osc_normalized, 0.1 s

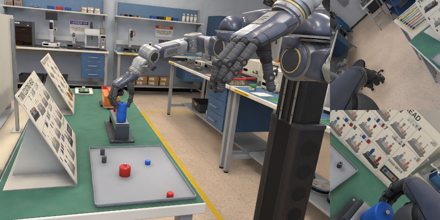R 478 -317 1005, -1 0 -100, 98 18 0, 36, tips 15 21 124, 24 71 126, 6 72 126, -10 42 57, -22 42 51. L 362 381 1226, 0 0 -100, -100 0 0, 96, tips 15 12 123, 21 -106 124, 4 -106 125, -13 -107 122, -28 -104 102. Base. Camera 664 867 1314, -29 -92 -26, -96 28 8

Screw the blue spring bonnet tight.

[0.000, 0.000, 0.000, 0.000, -0.002, -0.248, 0.56, 0.000, 0.000, 0.000, 0.000, 0.000, 0.000, 0.000, 0.000, 0.000, -0.001, 0.007, -0.007, 0.000, 0.000, 0.000, 0.000, 0.000, 0.000, 0.000, 0.000, 0.000, -1.00, 0.000, 0.000, 0.000, 0.000, 0.000, 0.000, 0.000, 0.000, 0.000, 0.000, 0.000, 0.000, 0.000, 0.000, 0.000, 0.000, 0.000, 0.000]
